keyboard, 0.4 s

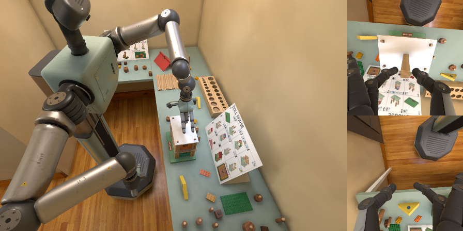R -168 845 240, -1 100 0, -16 -1 99, 37, tips 0 -29 145, 23 102 129, 0 26 147, -23 101 131. L 75 710 563, 3 100 -2, -16 2 99, 30, tips 0 25 144, 23 -101 131, 0 -23 146, -23 -100 131. Base. Camera 1035, 2 78 63, 100 -2 0

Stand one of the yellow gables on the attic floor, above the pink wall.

L> d19 r43 w50 i1 e8 index 0 -1 -1 ring 0 -2 -1
